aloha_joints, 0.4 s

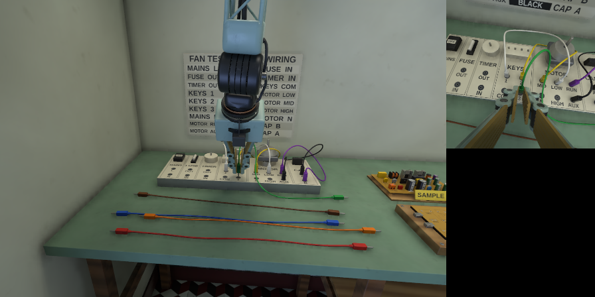R joints 57 51 123 39 -25 -7, 367 -694 85, 0 -50 -87, -100 0 0, 11. Torso joints 241. Base. Camera 361 2 416, 8 -93 -36, -100 -8 1
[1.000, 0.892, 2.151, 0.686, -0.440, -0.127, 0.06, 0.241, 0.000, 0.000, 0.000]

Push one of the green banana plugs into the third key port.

[1.000, 0.910, 2.147, 0.668, -0.450, -0.108, 0.00, 0.241, 0.000, 0.000, 0.000]
